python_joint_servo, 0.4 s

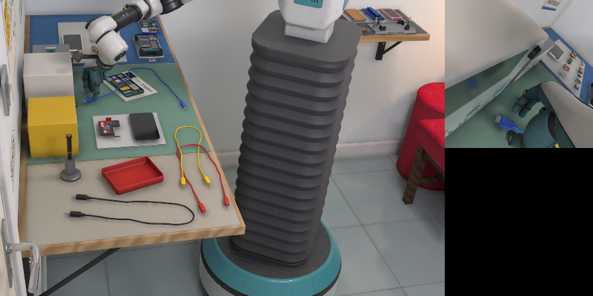R joints 4 59 76 -156 99 -64, 312 -605 33, 7 -3 -100, -62 -79 -2, 29, tips 15 25 125, 24 68 125, 7 69 125, -10 40 66, -21 40 59. Torso joints 436. Base. Camera 1840 309 1020, -80 -24 -56, -34 94 8
arm.servo_j([0.075, 1.026, 1.325, -2.719, 1.731, -1.123])
arm.gripper.move(0.029)
arm.move_thumb(0.015, 0.025, 0.125)
arm.move_index(0.024, 0.068, 0.125)
arm.move_middle(0.007, 0.069, 0.125)
arm.move_ring(-0.010, 0.040, 0.066)
arm.move_little(-0.021, 0.040, 0.059)
torso.move(0.436)
base.move(0.000, 0.000, 0.000)

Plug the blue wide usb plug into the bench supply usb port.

arm.servo_j([0.090, 0.978, 1.278, -2.771, 1.699, -1.141])
arm.move_thumb(0.015, 0.026, 0.124)
